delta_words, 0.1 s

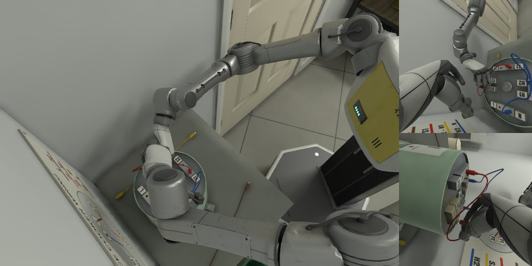R -188 883 313, -69 47 -55, 60 -4 -80, 0, tips 18 42 121, 19 62 123, 7 48 68, -11 46 60. L -147 744 258, -44 90 1, -2 0 -100, 22, tips 15 -24 122, 17 -77 123, 7 -47 80, -11 -44 71. Base. Camera 1820, -2 90 45, 100 2 0

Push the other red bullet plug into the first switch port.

R right 1 down 3t504534479i508467474r500500500 L right 0 close 1t500500500i500500500m499500500r500500499 B500500500
